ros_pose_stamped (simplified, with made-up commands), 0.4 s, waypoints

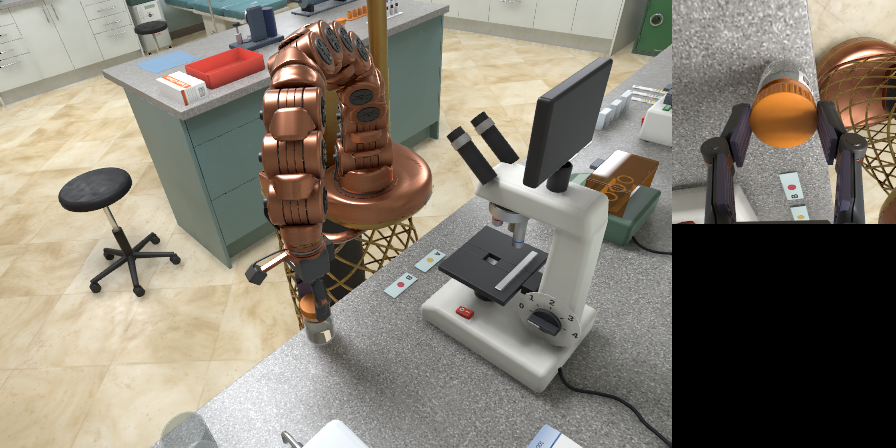R 368 -455 97, 0 -3 -100, -98 17 0, 52. Camera 857 -768 717, -62 49 -61, 68 73 -10
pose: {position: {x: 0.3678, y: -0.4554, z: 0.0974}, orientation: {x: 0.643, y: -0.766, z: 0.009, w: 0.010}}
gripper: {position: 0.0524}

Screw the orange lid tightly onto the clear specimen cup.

pose: {position: {x: 0.3672, y: -0.4548, z: 0.0895}, orientation: {x: 0.643, y: -0.766, z: -0.001, w: 0.002}}
gripper: {position: 0.0430}
